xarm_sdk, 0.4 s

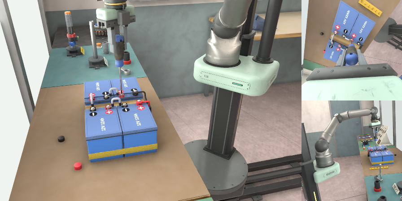R 540 -157 1045, 1 0 -100, -99 17 -1, 31. Camera 1133 392 1312, -70 -51 -50, -58 81 -1
arm.set_servo_cartesian([540.1, -157.4, 1045.1, -179.5, 0.3, -99.6])
arm.set_gripper_position(243)

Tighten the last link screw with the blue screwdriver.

arm.set_servo_cartesian([540.3, -156.0, 1043.0, -180.2, 0.0, -154.5])
arm.set_gripper_position(8)
